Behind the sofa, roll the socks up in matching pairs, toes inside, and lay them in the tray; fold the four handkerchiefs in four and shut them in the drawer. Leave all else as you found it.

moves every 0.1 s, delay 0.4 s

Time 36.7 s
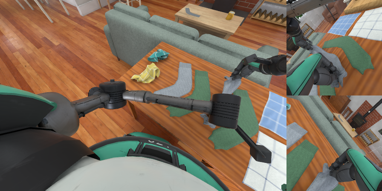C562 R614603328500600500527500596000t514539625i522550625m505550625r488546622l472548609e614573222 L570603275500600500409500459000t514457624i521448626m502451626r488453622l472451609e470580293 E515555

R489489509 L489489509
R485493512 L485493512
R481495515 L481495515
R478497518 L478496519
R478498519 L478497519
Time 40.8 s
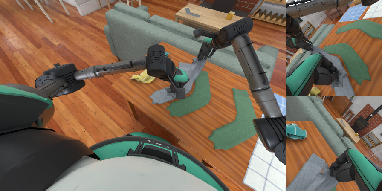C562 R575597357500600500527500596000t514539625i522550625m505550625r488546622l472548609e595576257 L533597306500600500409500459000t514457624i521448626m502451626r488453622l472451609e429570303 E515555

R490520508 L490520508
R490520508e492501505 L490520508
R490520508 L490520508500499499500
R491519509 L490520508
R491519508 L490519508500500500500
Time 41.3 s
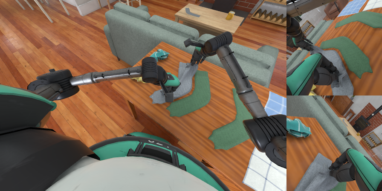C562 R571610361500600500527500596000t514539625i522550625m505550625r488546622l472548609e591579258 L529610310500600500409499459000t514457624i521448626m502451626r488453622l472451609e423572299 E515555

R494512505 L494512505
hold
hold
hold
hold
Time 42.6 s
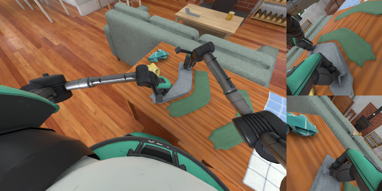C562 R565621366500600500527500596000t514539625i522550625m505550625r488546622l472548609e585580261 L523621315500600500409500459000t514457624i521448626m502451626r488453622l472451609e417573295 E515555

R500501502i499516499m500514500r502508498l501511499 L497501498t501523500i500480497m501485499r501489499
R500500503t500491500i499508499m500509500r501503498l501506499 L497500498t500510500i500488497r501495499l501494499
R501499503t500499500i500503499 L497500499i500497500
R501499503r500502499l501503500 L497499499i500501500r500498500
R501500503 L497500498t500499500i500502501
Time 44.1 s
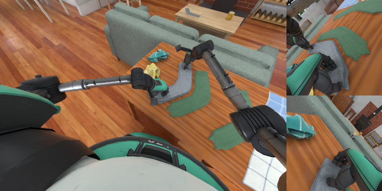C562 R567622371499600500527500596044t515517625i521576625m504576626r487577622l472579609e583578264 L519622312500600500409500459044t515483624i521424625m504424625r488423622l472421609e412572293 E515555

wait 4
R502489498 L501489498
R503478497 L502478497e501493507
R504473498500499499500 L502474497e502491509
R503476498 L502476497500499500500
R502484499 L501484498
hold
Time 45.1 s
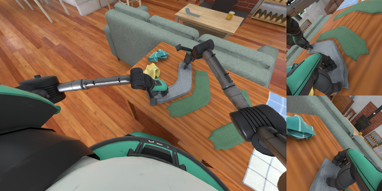C562 R567622371499600500527500596044t515517625i521576625m504576626r487577622l472579609e583578265 L518622312500600500409500459044t515483624i521424625m504424625r488423622l472421609e412572293 E515555

hold
hold
hold
R510496485 L500503501t500498500i500503500m500503500r500503500l501503500
R520493471 L500507502t500495500i500505500m500505500r500505500l501505500
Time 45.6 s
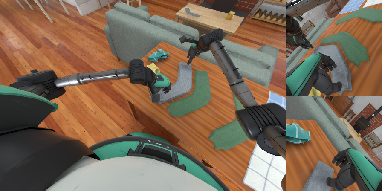C562 R568611370500600500527500596044t515517625i521576625m504576626r487577621l472579609e585576265 L519611311500600500409500458044t515483624i521424625m504424625r488423622l472421609e412569296 E515555

R526492465 L500508501i500505500r500505500
R526492465499500500500 L500508501t500496500m500503500l500503500
R525492465e527500470 L499509502t500497500i500502500
R525492466 L499509502t501488498i500507499m500503499r500501500
R525492466 L499508501t500499500i500501500m500501500l500501500
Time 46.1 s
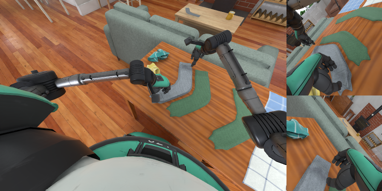C562 R574609363500600501527499596044t515517625i521576625m504576626r487577621l473579609e590577260 L519613311500600500409500458038t515480624i521427625m504427625r488427622l473425609e412569295 E515555

R525492465 L499508501i500499500
R525492465 L499508501500501501500
R525492465 L499508502m500499500
R525492466 L500508502500500500500
R524492468 L499508501
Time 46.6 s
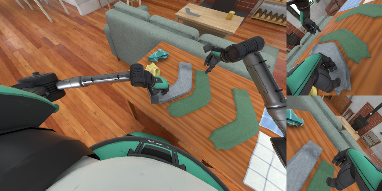C562 R587605345501600500527500596044t515517625i521576625m504576626r487577621l473579609e603578244 L519617312500600500409500458026t516473624i521432625m504431625r488429622l473427609e412570294 E515555

R515494479 L499505500
hold
L500500501
hold
hold
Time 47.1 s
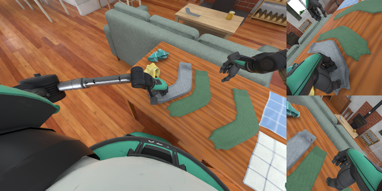C562 R600601328501600500527500596044t515517625i521576625m504576626r487577621l472579609e614573225 L518622313499600500409499459032t515476624i521430625m504430625r488429622l473427609e412571293 E515555

hold
hold
R500500500 L501499499
hold
L500499500
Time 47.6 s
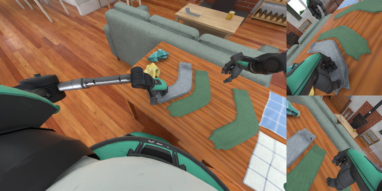C562 R601600327500600500527500596044t515517625i521576625m504576626r487577621l472579609e615572223 L518622313500600500409500459032t515476624i521430625m504429625r488429622l473427609e412572293 E515555

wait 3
L500501500
L500502500
L500502499
L500502499
L500503500
L500503500
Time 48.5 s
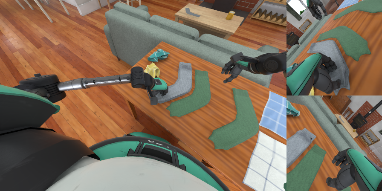C562 R601601327500600500527500596044t515517625i521576625m504576626r487577621l472579609e615572223 L518622313500600500409500459032t515476624i521430625m504429625r488429622l473427609e412572293 E515555

hold
Lm500500501
hold
Lm500499501
hold
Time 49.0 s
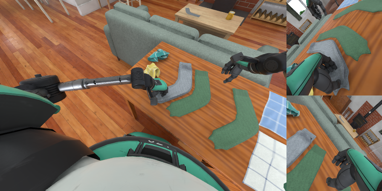C562 R601600327500600500527500596044t515517625i521576625m504576626r487577621l472579609e615572223 L519622313500600500409500459031t515476624i521430625m504430625r488429622l473427609e412572293 E515555

Lt500496500i500504500m500504500r500505500l500505500
hold
Lt500496500m500505500r500505500l500505500
L499503500t500496500i500504500m500504500r500505500l500505500
Li500504500m500504500r500505500l500505500
Lt500496500i500504500m500504500r500505500l500505500
Lt500496500i500504500m500504500r500505500l500505500
Lt500496500i500504500m500504500r500505500l500505500
Lt500496500i500504500m500504500r500505500l500506500
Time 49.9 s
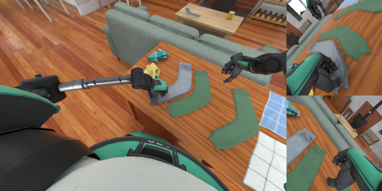C562 R601601327500600500527500596044t515517625i521576625m504576626r487577621l473579609e615572223 L519622313500600500409500459024t515473624i521434625m504434625r488434622l472432609e412572293 E515555

Lt500496500i500504500m500504500r500505500l500506500
Lt499496500i500504500m500504500r500505500l500506500
Lt499495500i500505500m500504500r500505500l500506500
Lt500495500i500505500m500504500r500505500l500506500
Lt500494500i500505500m500504500r500506500
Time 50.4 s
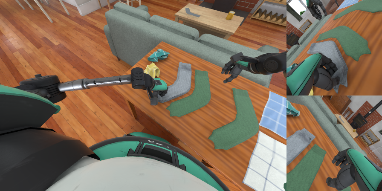C562 R601601327500600500527500596044t515517625i521576625m504576626r487577621l472579609e615572223 L519622313500600500409500459012t516467624i521440625m504441625r488443622l472441609e412572293 E515555

Lt500493499i500506499m500505500
Lt500492499i500507499m500505500
Lt500496499i500502499m500506500
L499503499t500493498i500503499m500501499
Lt502481494i499509497m501505498
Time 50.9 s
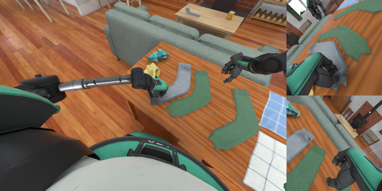C562 R601601327500600500527500596044t515517625i521576625m504576626r487577621l473579609e615572223 L519622313500600500409500459004t515464625i521444626m504446625r487451622l472450610e412572293 E515555

L498503499t503469487i498516494m501507496
Lt505462482i498520491m501510495
hold
hold
hold
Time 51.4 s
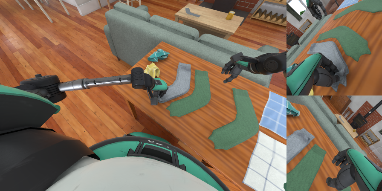C562 R601601327500600500527500596044t515517625i521576625m504576626r487577621l472579609e615572223 L519622313500600500409500459001t515463626i521446626m504448626r487453622l472451609e412572293 E515555

hold
hold
L499502500
hold
L499503500
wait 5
L501494501498500505500
L502489502496500510500
L504487503495500512500
L504488502494500512500
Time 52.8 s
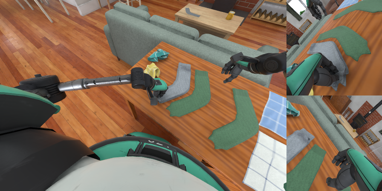C562 R601600327500600500527500596044t515517625i521576625m504576626r487577621l472579609e615572223 L519622313500600500409500459000t514461625i521446626m503448626r487453622l472451609e412572293 E515555

L505490502494500512500
L505494502495500512500t505464482
L506496502495500512500
L506496503495500512500
L506497503495500512500
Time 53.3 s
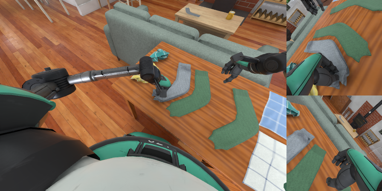C562 R601600327500600500527500596044t515517625i521576625m504576626r487577621l472579609e615572223 L519617314483598492411481459000t514461625i521446626m503448626r487453622l472451609e420570299 E515555

L506498503495500512500
L506498502495500512500
L507498502495500512500
L507500503495500512500
L507501503495500512500
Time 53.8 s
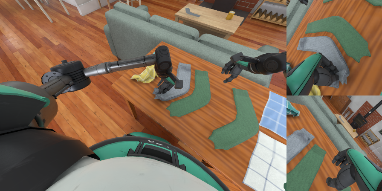C562 R601600327500600500527500596044t515517625i521576625m504576626r487577621l472579609e615572223 L522615315462591483417458462000t514461625i521446626m503448626r487453622l472451609e435568305 E515555

L506502503495500512500
L506503503495500512500
L507505503495501512500e529489501
L507506503495501511500e530485502
L507507504495500511500e531488498
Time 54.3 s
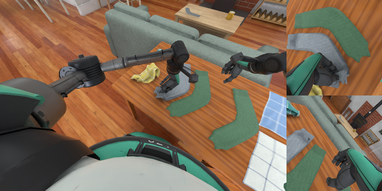C562 R601601327500600500527500596044t515517625i521576625m504576626r487577621l472579609e615572223 L524614316443578474429437468000t514461625i521446626m503448626r487453622l472451609e450566308 E515555

L506507503495499511500
L505504502497500507500
hold
hold
hold
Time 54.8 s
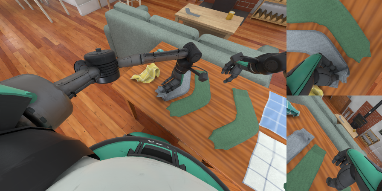C562 R601601327500600500527500596044t515517625i521576625m504576626r487577621l472579609e615572223 L527617317428560467445420475000t515460625i521446626m503448626r487453622l472451609e466560308 E515555

hold
hold
hold
hold
hold
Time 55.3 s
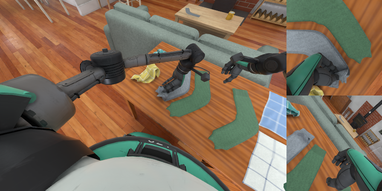C562 R601601327500600500527500596044t515517625i521576625m504576626r487577621l472579609e615572223 L528617318425557466448418477000t515460625i521446626m503448626r487453622l472451609e471560307 E515555

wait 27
L504500502501500498500
L509501504502500497500
L512501504502500496500
L512501504502500496500e506494500
L507500503e504494501
hold
hold
hold
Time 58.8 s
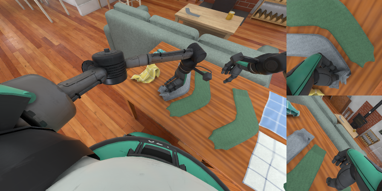C562 R601601327500600500527500596044t515517625i521576625m504576626r487577621l472579609e615572223 L532618319428561467444421475000t515460625i521446626m503448626r487453622l472451609e473559306 E515555

hold
L500500500
Lr500499500
Lt503476489i499513494m501504497r500495500l499495500
Lt501497497i500495500m501493499r500488500l499486501
Lt500512499i500488500m501489499r499481500l500481500
Lt500515500i501485500m500488500r500484500l501484500
Lt500516500i501489498m500489500r500490500l501492499
Lt500507500i500496499m500494501l501496499
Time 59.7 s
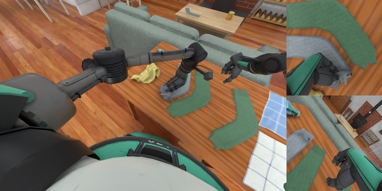C562 R601601327500600500527500596044t515517625i521576625m504576626r487577621l472579609e615572223 L533618320429562468443422474000t515460625i521446626m503448626r487453622l472451609e474558307 E515555

Lt500501500i500501500m500495501
Lr500499500
Li500501500m500495501
hold
hold
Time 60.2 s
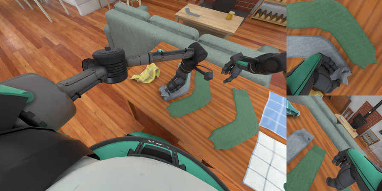C562 R601601327500600500527500596044t515517625i521576625m504576626r487577621l472579609e615572223 L533618320429562468443422474026t515474624i521431625m504435624r487433622l472431609e474558307 E515555

Lm499495501
hold
Lm499495502
L504497502501500498500t500506500i500494500m500488501r500494500l500494500
L511491505502500494500t500507500i500493500m500485501r500493500l500493500e501490505
L514487506504500491500m500486500e496486508
L509486504505499489500
L502486501505499488500m500502500
L498487500505500487500m500507500
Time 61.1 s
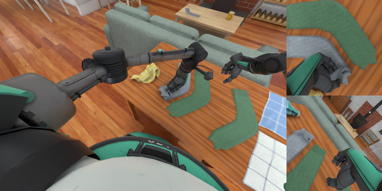C562 R601601327500600500527500596044t515517625i521576625m504576626r487577621l472579609e615572223 L534618320429563468443423474028t515475624i521431625m504431625r487431622l473429609e474558307 E515555

L496488499506500486500
L495490497506500486500
L494491496506500486500e465509502
L491491496506500486500
L488492495506500485500
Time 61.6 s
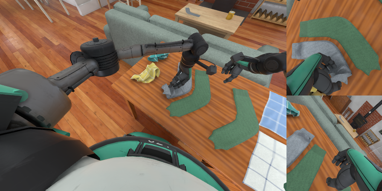C562 R601600327500600500527500596044t515517625i521576625m504576626r487577621l473579609e615572223 L538611322444579475429438467042t515481624i521426625m504421626r487425622l473423609e465554311 E515555

L486493494506500485500
L487496494504500489500
L493498497502500495500
hold
hold
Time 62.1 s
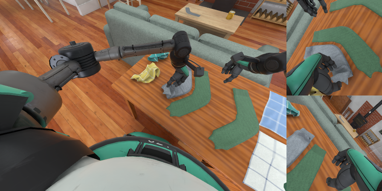C562 R600600327500600500527500596044t515517625i521576625m504576626r487577621l472579609e615572223 L535607321467593485415464461040t515481624i521426625m504425626r487425622l473423609e446557312 E515555

hold
hold
L495500496502500494500t500503500i500497500m500497500r500497500l500497500
L490501493505501488500t500506500i500494500m500494500r500494500l500494500
L488503493506501485500l500496500
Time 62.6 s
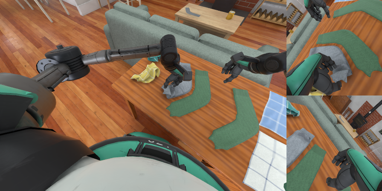C562 R601600327500600500527500596044t515517625i521576625m504576626r487577621l472579609e615572223 L532606319477597489412474460040t515481624i521426625m504425626r487425622l473423609e437559311 E515555

L490504494506501485500l500497500
L492506495506501485500
L493507495506501485500
L495508496506501485500
L496510497506501485500
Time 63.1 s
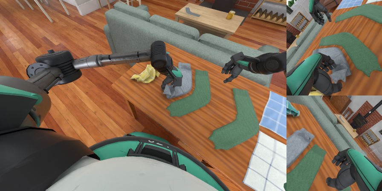C562 R601600327500600500527500596044t515517625i521576625m504576626r487577621l472579609e615572223 L530606317490599495409489460050t515485624i521421625m504420626r487420622l472418609e427561308 E515555

L497513499506501486500
L499516500505500488500
L502521501504500489500
L503523501504500491500
L502516501502500494500
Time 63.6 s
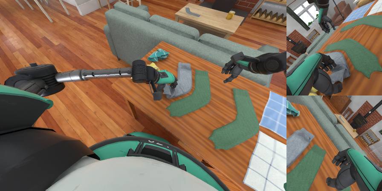C562 R601600327500600500527500596044t515517625i521576625m504576626r487577621l472579609e615572223 L528610316517598507409519462052t515487624i521420625m504419626r487419622l472417609e412566298 E515555

L501506500
hold
hold
hold
hold
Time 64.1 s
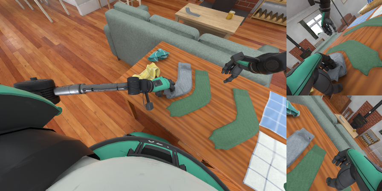C562 R601600327500600500527500596044t515517625i521576625m504576626r487577621l472579609e615572223 L529620316534593514414537465052t515486624i521420625m504419626r487419622l472417609e408572289 E515555

hold
hold
hold
Lt501497500i500503500m500503500r500503500l500504500
L501502501t500494500i500505500m500505500r500505500l500506500
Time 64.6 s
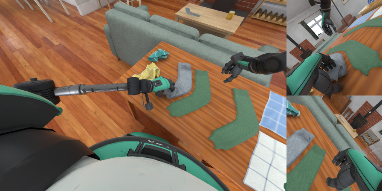C562 R601600327500600500527500596044t515517625i521576625m504576626r487577621l472579609e615572223 L529620316535593514414537465052t515486624i521420625m504419626r487419622l472417609e408573289 E515555

L501503501m500505500r500505500l500506500
Li500505500m500506500r500505500l500506500
L501502500t500497500i500505500m500506500r500506500l500506500
L501502501t500497500i500505500m500506500r500506500l500506500
L501503501i500505500m500506500r500506500l500506500
Lt500497501i500505500m500506500r500506500l500505500
L501503501501499501500t500497501i500505500m500506500r500506500l500505500
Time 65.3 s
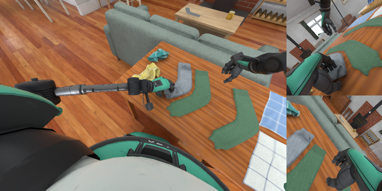C562 R601600327500600500527500596044t515517625i521576625m504576626r487577621l473579609e615572223 L529620316535593514414537465041t515481624i521425625m504425626r487424622l472424609e408573289 E515555

L501503501i500505500m500506500r500506500l500505500
L501503501500500500500t500496500i500505500m500506500r500506500l500505500
L501504501t500495500i500505500m500506500r500506500l500505500
L501504501t500495500i500505500m500506500r500506500l500505500
L502503500t499496500i500505500m500506499r500506500l500505500
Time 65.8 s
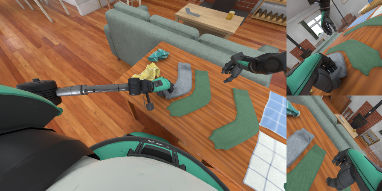C562 R601600327500600500527500596044t515517625i521576625m504576626r487577621l473579609e615572223 L530621317534593514414537465027t515475624i521433625m504434626r487434622l472433609e409573289 E515555

L502503500t499497500i500505500m500506499r500506500l501505500
L501503500t499496500i500505500m500506500r500506499l501505500
L501504501t500496500i500506500m500505500r500506499l500505500
Li500506500m501506500r500506500l500505500
Lt500499500i500507499m501507499r500505500l500505500
